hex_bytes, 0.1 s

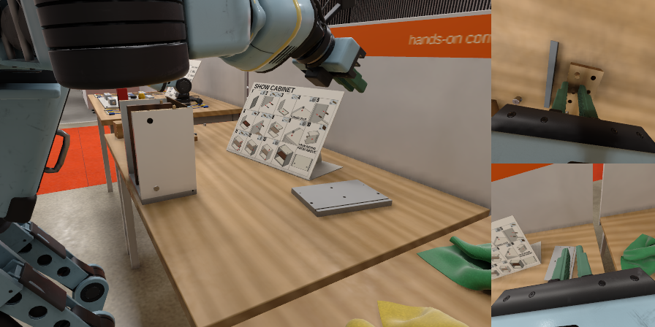R 208 56 616, 72 50 48, 56 0 -83, 14. L -272 344 1403, 1 100 0, 47 0 -88, 20. Base. Camera 1139, 0 33 94, 100 -1 0

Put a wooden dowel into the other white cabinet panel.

800800800800800800E02800800800800800800FFF800800800
